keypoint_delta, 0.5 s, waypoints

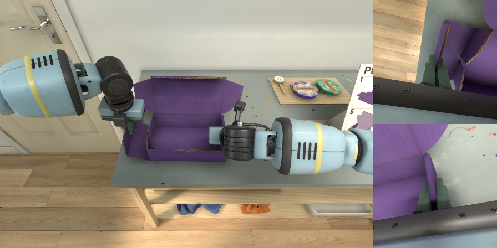R 121 489 382, 1 71 71, 100 0 -1, 9. L -181 455 361, -8 99 6, 100 8 -1, 2. Base. Head 0 50. Camera 527, 0 76 65, 100 0 0

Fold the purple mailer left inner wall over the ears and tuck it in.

R501509501504502498495502498 L553470502462498499472493499 B500500500
